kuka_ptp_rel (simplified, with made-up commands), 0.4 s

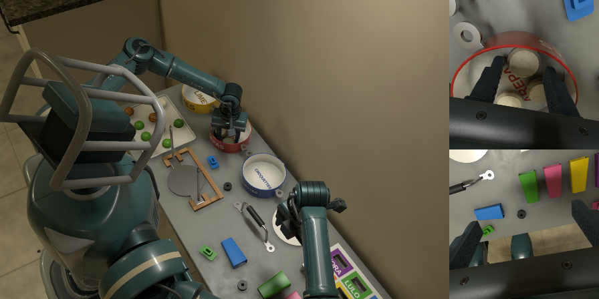R joints 98 58 -87 116 -82 97 -120, 401 -239 247, 1 0 -100, -3 -100 0, 110. L joints 86 38 -111 79 -89 66 -91, 524 241 41, 0 0 -100, -74 67 0, 49. Torso joints 397. Base. Camera -15 -524 1214, 34 50 -80, 85 -52 4

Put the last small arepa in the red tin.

R: PTP_REL {A1 -0.05, A2 -0.08, A3 -0.04, A4 -0.02, A5 -0.06, A6 -0.03, A7 0.05}
L: PTP_REL {A1 6.08, A2 5.60, A3 -1.00, A4 5.85, A5 2.18, A6 3.10, A7 19.24}
